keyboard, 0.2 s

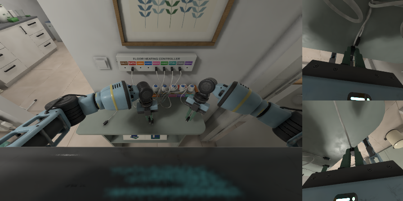R 220 516 297, -23 93 -29, 79 0 -62, 13. L -10 543 308, 11 98 -14, 99 -10 7, 13. Base. Head 0 51. Camera 605, 0 77 64, 100 0 0

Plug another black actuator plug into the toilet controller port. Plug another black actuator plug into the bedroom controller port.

R> a1 r26 w18 e18 x13 L> a10 r28 w6 k1 q17 x13
